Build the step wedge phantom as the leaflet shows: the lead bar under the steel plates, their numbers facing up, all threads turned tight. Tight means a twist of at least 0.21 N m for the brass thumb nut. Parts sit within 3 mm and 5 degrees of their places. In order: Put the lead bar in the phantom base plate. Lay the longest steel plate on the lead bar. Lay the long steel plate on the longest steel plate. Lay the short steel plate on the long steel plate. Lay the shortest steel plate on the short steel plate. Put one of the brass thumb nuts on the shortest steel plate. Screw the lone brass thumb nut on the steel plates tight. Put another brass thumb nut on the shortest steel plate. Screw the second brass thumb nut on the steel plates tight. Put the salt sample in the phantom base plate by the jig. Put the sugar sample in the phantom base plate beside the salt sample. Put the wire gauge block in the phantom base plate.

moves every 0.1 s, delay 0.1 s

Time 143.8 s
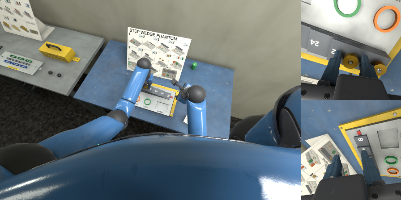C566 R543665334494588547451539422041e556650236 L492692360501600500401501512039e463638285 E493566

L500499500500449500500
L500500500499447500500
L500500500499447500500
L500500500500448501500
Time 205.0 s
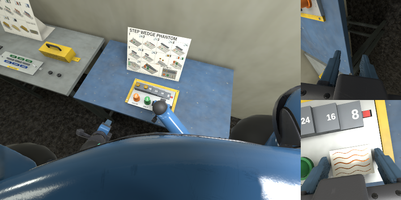C566 R521700329514590542595499470091e563650243 L440677290492579560449549429040e455624175 E493566

R500494500
R501488502500501502500
R506480509501504505500
R512472516502507507500
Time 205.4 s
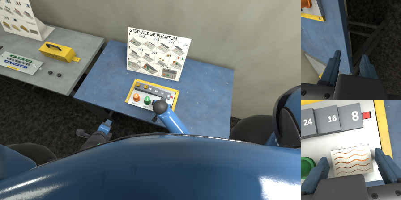C566 R521697330513590542595501469091e563650242 L440677290492579560449549429040e455624175 E493566

R515467522502510509500
R517464525502511511500
R519464526503511511500
R519464526503512511500
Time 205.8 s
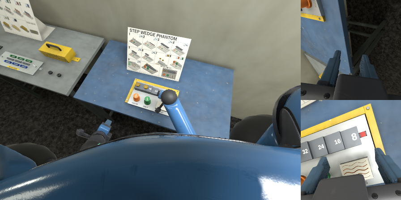C566 R527683339506590543589515457091e558651245 L440677290492579560449549429040e455624175 E493566

R518464526502512512500
R518466526502512511500
R516471522502510510500
R512476518501508508500
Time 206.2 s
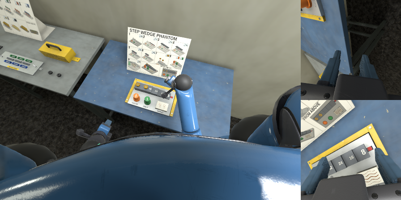C566 R535667350498589546575532442091e553652255 L440677290492579560449549429040e455624175 E493566

R509482512501506505500
R506488508501503503500
R503494504500502502500
R501497502
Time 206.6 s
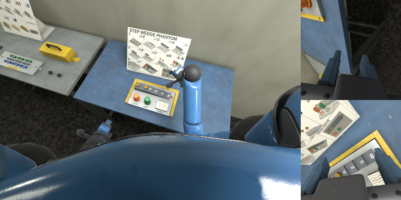C566 R540659356493588547567539437091e552651262 L440677290492579560449549429040e455624175 E493566

hold
hold
hold
hold
